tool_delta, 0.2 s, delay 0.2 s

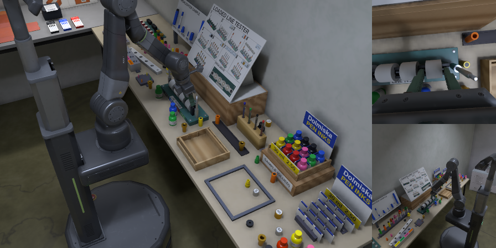R 11 1002 1328, 23 97 12, 45 0 -89, 45. Base. Camera 1088, 0 65 76, 100 1 0

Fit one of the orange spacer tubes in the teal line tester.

R520457450500500500500 B500500500
